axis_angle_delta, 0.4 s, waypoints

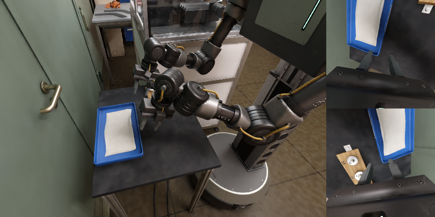R 575 -175 126, 35 2 -94, 94 -3 35, 45. L 578 43 125, 35 -6 -94, -94 1 -35, 45. Base. Camera 627 432 594, -19 -70 -69, -97 26 0

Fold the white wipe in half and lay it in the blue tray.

right position: -5.2 -1.3 4.3; rotation: -0.16 0.99 -0.04 0.4
left position: -5.2 1.1 4.4; rotation: 0.53 0.85 0.03 0.5
base: 0.0 0.0 0.0
